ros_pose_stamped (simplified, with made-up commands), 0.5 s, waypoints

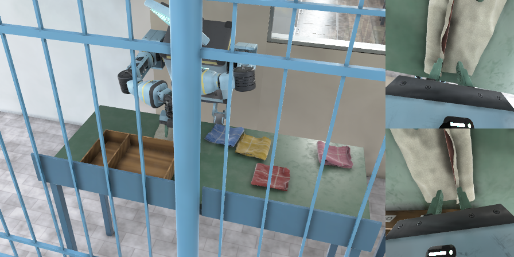R 540 0 39, -2 -9 -100, -12 99 -9, 34. L 412 -16 39, 8 -8 -99, 11 -99 9, 34. Base. Camera 2002 533 1170, -79 -23 -58, -28 96 0
right_pose: {position: {x: 0.5399, y: 0.0001, z: 0.0387}, orientation: {x: 0.057, y: -0.997, z: 0.045, w: 0.014}}
right_gripper: {position: 0.0336}
left_pose: {position: {x: 0.4121, y: -0.0160, z: 0.0392}, orientation: {x: 0.997, y: 0.059, z: 0.038, w: 0.044}}
left_gripper: {position: 0.0336}
base: {forward: 0.0000, left: 0.0000, turn_left: 0.000}

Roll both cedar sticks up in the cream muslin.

right_pose: {position: {x: 0.5413, y: -0.0123, z: 0.0519}, orientation: {x: 0.058, y: -0.998, z: 0.033, w: 0.014}}
left_pose: {position: {x: 0.4132, y: -0.0279, z: 0.0526}, orientation: {x: 0.997, y: 0.059, z: 0.037, w: 0.027}}
